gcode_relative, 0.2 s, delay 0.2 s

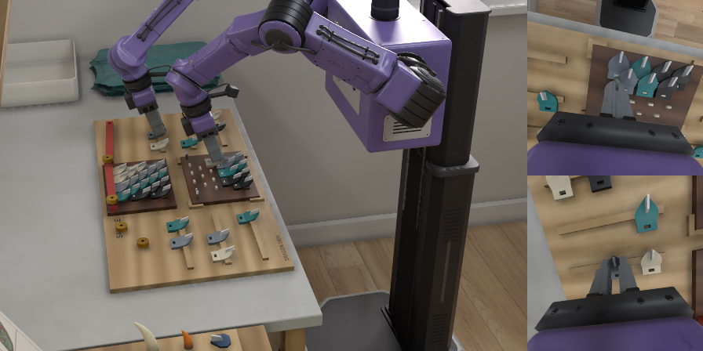R 532 -243 36, -29 0 -96, 2 100 -1, 18. L 419 -58 46, -29 0 -96, 2 100 0, 3. Base. Camera 707 1709 1044, -19 -84 -51, -98 22 0

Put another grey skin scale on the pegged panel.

T1 G91 G1 X0.0 Y0.0 Z0.0 A0.0 B0.0 C0.0 S0.0
T2 G91 G1 X0.0 Y0.0 Z0.0 A0.0 B0.0 C0.0 S16.5
